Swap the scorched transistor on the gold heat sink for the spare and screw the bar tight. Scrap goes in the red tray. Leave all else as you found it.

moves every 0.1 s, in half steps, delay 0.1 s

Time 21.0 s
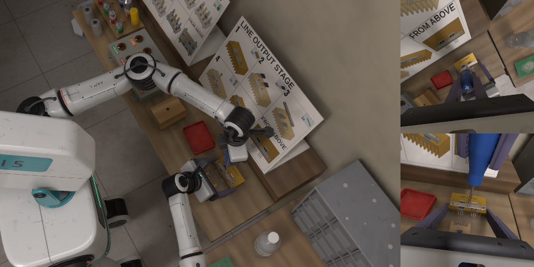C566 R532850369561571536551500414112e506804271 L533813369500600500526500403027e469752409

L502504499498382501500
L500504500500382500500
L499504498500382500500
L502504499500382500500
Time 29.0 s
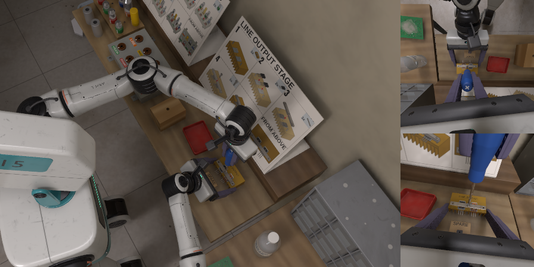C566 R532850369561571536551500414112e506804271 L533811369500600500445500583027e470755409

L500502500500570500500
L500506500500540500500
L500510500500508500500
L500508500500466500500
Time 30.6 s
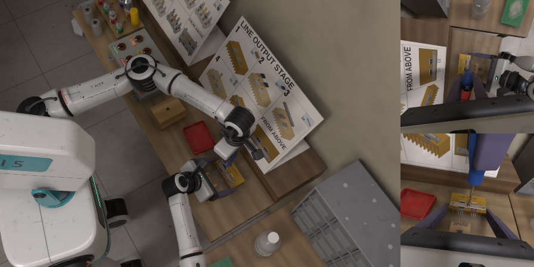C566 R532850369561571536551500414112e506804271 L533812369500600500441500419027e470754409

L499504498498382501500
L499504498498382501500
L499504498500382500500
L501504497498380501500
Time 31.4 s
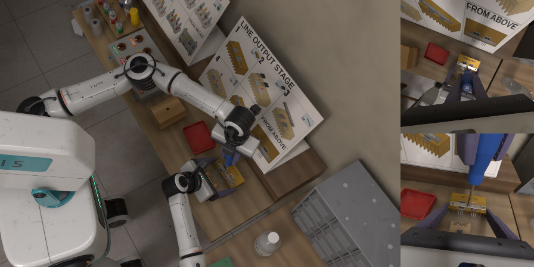C566 R532850369561571536551500414112e506804271 L533812369500600500592500460027e469752409

L502502499500390500500
L500496500500438500500
L500488500500498500500
L500488500500556500500
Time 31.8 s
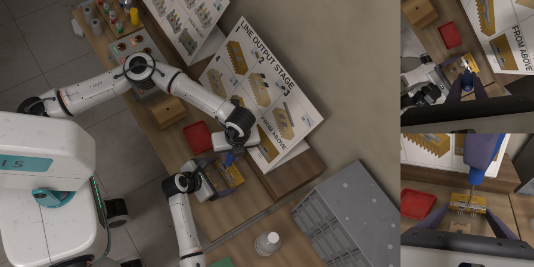C566 R532850369561571536551500414112e506804271 L533812369500600501598500518027e469750408

L499494498500598500500
L499500498500614500500
L500500500500616500500
L500500500500616500500
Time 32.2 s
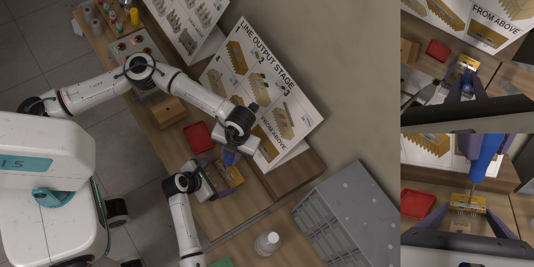C566 R532850369561571536551500414112e506804271 L533811369500600500585500448027e469750408

L499500503500616500500
L499500503500618500500
L500500500498618501500
L500500500498616501500
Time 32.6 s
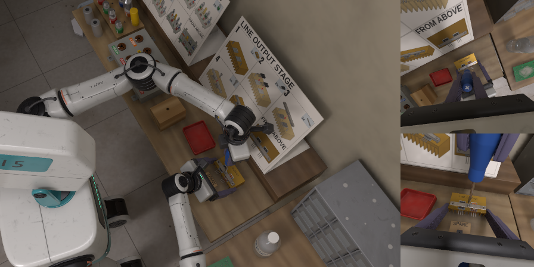C566 R532850369561571536551500414112e506804271 L533811369500600500513500401027e469752409

L500500500499616498500
L501500502499618498500
L500500500500618500500
L500500500500616500500
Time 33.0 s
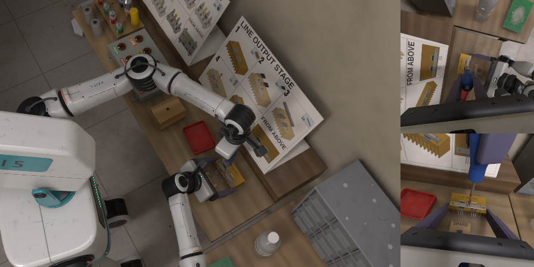C566 R532850369561571536551500414112e506804271 L533811369500600499431500428027e469753409

L500500500502618499500
L501500502502618499500
L500500500501618502500
L502498499501616502500
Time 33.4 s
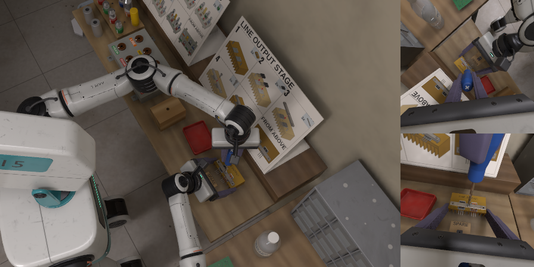C566 R532850369561571536551500414112e506804271 L533811370500600500400500509027e470755409

L502500499500616500500
L500500500500618500500
L500500500500614500500
L499500498500594500500
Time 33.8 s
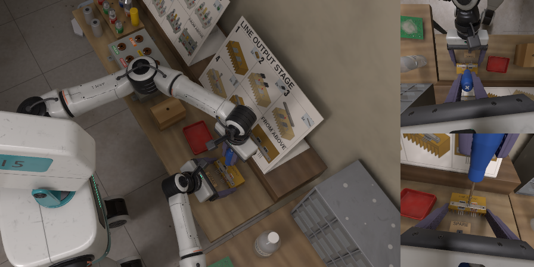C566 R532850369561571536551500414112e506804271 L533811369500600500445500583027e470755408

L499502498500570500500
L500500500500538500500
L501500502500512500500
hold
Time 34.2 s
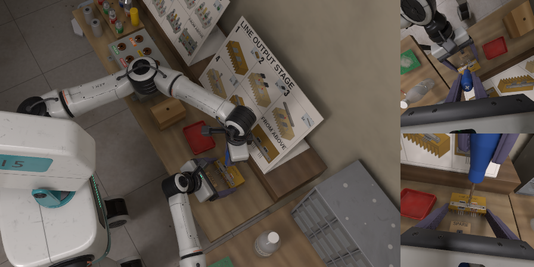C566 R532850369561571536551500414112e506804271 L533811369500600500485500599027e470756408

L500500500500500500500
hold
L500506500
L500512500500494500500
L500508500500466500500
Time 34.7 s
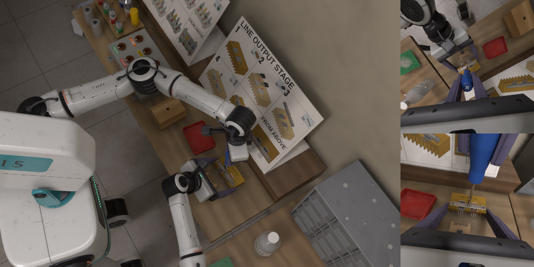C566 R532850369561571536551500414112e506804271 L533812369500600500485500599027e470756408

L500504500500432500500
L500504500500406500500
L500504500500390500500
L498504501500384500500
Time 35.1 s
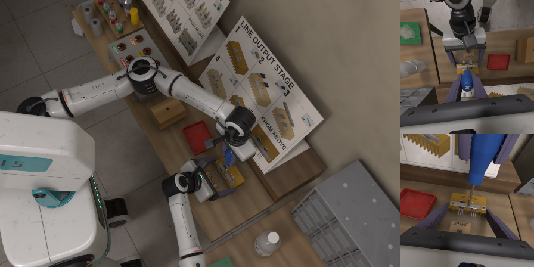C566 R532850369561571536551500414112e506804271 L533812369500600500435500576027e470756409

L498504501500382500500
L498504501498382501500
L500504500498382501500
L499504498499382503500e497490499
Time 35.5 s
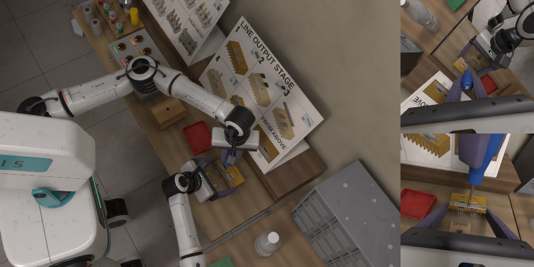C566 R532850369561571536551500414112e506804271 L533812370500600500400500496027e470756409

L499504498501382502500
L497504499500382500500
L497504499500382500500
L499504498498382501500
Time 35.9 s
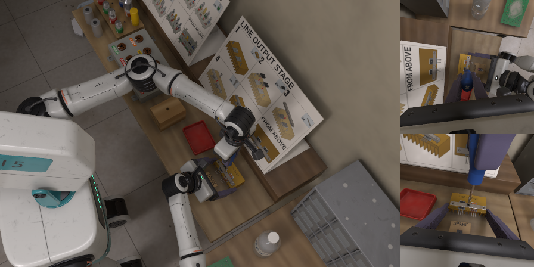C566 R532850369561571536551500414112e506804271 L533812369500600500441500419027e470754409

L499504498498382501500
L499504498498382501500
L499504498498382501500
L499504498498382501500
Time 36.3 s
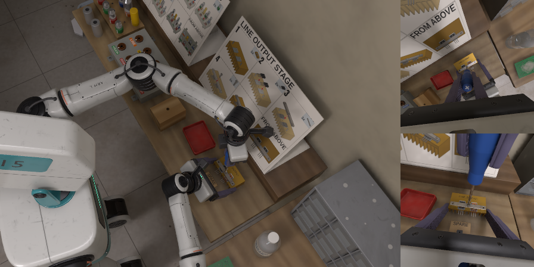C566 R532850369561571536551500414112e506804271 L533812369500600500526500404027e469753409

L501504497498382501500
L501504497498382501500
L501504497500384500500
L501504497500384500500
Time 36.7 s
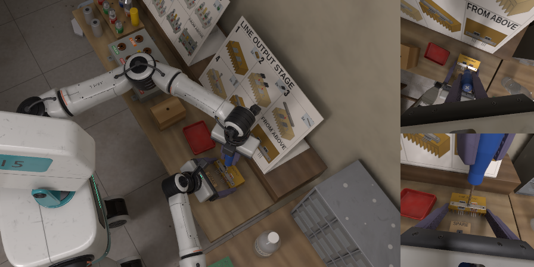C566 R532850369561571536551500414112e506804271 L533812369500600500592500460027e469751409

L502502499498392501500
L500496500497438499500
L500488500499498498500
L499488498500556500500
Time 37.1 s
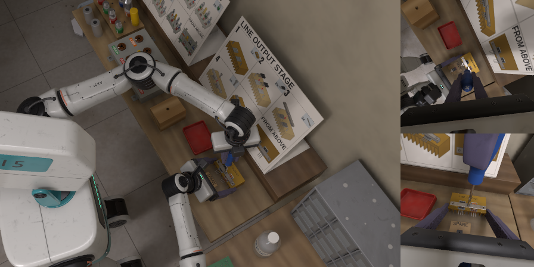C566 R532850369561571536551500414112e506804271 L533812369500600500598500518027e469750408

L500494500500598500500
L500500500500614500500
L500500500500616500500
L500500500500616500500
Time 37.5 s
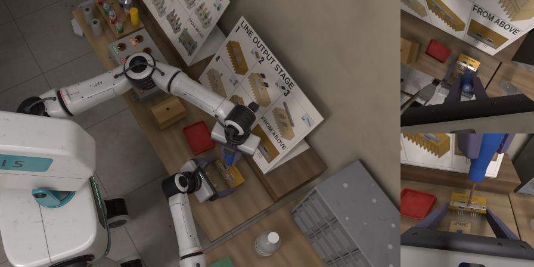C566 R532850369561571536551500414112e506804271 L533811369500600500585500448027e469751409

L498500501500616500500
L498500501500618500500
L500500500500618500500
L501500502500616500500
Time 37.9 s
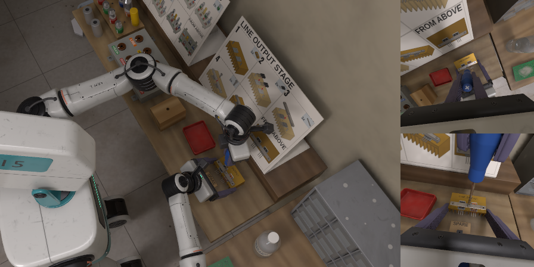C566 R532850369561571536551500414112e506804271 L533811369500600500513500401027e469752409

L500500500500616500500
L500500500500618500500
L500500500500618500500
L501500502500618500500
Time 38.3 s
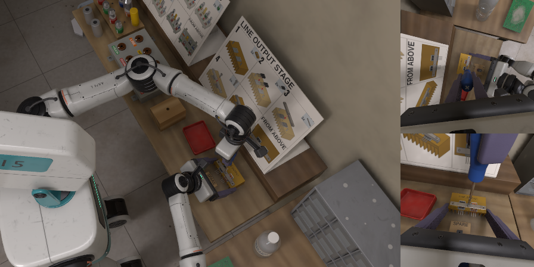C566 R532850369561571536551500414112e506804271 L533811369500600500431500428027e470754409

L500500500500618500500
L500498500500616500500
L500498500500616500500
L500500500500618500500
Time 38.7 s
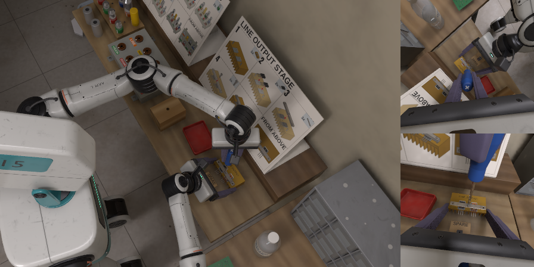C566 R532850369561571536551500414112e506804271 L533811369500600500400500509027e470755409

L500502500501618502500
L502500499501616502500
L502500499500614500500
L500500500500596500500
